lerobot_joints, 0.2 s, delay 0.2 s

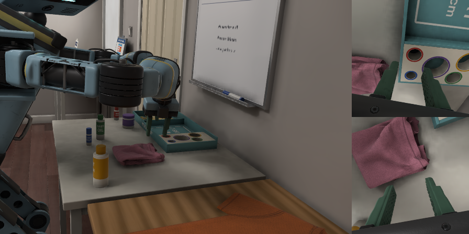R joints 116 52 -92 107 96 -79 -29, 487 -215 900, -3 20 -98, 99 -10 -5, 47. L joints 109 10 -82 73 -97 82 -35, 581 -18 893, 6 -21 -98, 99 -10 8, 37. Torso joints 394. Base. Camera 130 -1210 1248, 38 89 -26, 92 -37 7
{"right_j1.pos": 116.3, "right_j2.pos": 51.6, "right_j3.pos": -91.6, "right_j4.pos": 107.3, "right_j5.pos": 96.4, "right_j6.pos": -78.9, "right_j7.pos": -29.2, "right_grip.pos": 43, "left_j1.pos": 109.4, "left_j2.pos": 10.2, "left_j3.pos": -81.7, "left_j4.pos": 72.6, "left_j5.pos": -97.1, "left_j6.pos": 81.5, "left_j7.pos": -34.6, "left_grip.pos": 34, "t1.pos": 393.5, "forward.pos": 0.0, "left.pos": 0.0, "turn_left.pos": 0.0}

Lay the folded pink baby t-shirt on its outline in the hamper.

{"right_j1.pos": 114.7, "right_j2.pos": 48.0, "right_j3.pos": -91.9, "right_j4.pos": 104.1, "right_j5.pos": 95.5, "right_j6.pos": -78.1, "right_j7.pos": -31.3, "right_grip.pos": 43, "left_j1.pos": 107.4, "left_j2.pos": 7.4, "left_j3.pos": -81.9, "left_j4.pos": 77.8, "left_j5.pos": -97.2, "left_j6.pos": 81.0, "left_j7.pos": -24.5, "left_grip.pos": 38, "t1.pos": 393.5, "forward.pos": 0.0, "left.pos": 0.2, "turn_left.pos": 0.0}
